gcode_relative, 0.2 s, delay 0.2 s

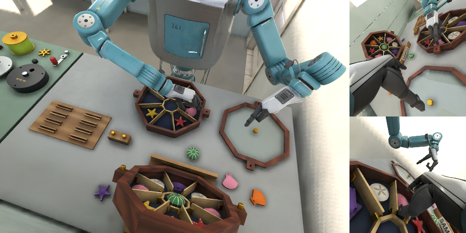R 443 111 36, 1 40 -92, 0 92 40, 33, tips 15 14 124, 15 80 125, 6 44 67. L 480 354 132, 0 0 -100, -71 71 0, 72, tips 15 12 123, 16 -105 124, 6 -44 74. Base. Camera 886 115 629, -54 -8 -84, -26 96 7

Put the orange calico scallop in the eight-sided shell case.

T1 G91 G1 X1.4 Y-27.6 Z23.8 A-2.0 B1.5 C-4.0 S33.0
T1 M100 (middle) 0.0 0.0 4.9
T2 G91 G1 X41.6 Y8.7 Z-7.7 A0.0 B0.1 C7.3 S46.7
T2 M100 (thumb) 0.1 -7.4 0.2
T2 M100 (index) 0.0 8.2 0.3
